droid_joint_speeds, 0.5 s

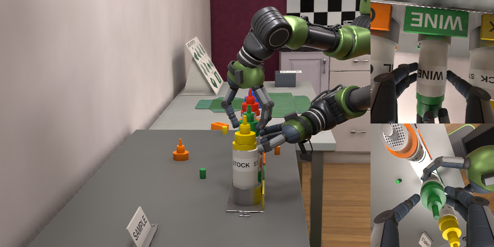R joints -40 3 101 -32 -84 -121, 442 8 163, -5 1 -100, -93 37 5, 48, tips 0 -32 145, 12 32 147, -12 32 147. L joints -62 -5 74 -70 -96 9, 435 10 102, 93 -2 -38, 2 100 0, 50, tips 0 33 145, 12 -34 147, -12 -34 146. Torso joints 829. Base. Camera 394 1327 483, 15 -96 -23, -99 -14 -3

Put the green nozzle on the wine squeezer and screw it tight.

[0.15, -0.08, 0.09, 0.67, 0.36, -1.17, 0.69, 0.000, 0.006, 0.001, 0.000, -0.013, 0.000, 0.000, -0.012, 0.000, 0.06, -0.13, 0.12, -0.12, 0.28, -0.07, 0.72, 0.000, 0.000, 0.000, 0.000, 0.000, 0.000, 0.000, -0.001, 0.003, 0.000, 0.000, 0.000, 0.000]
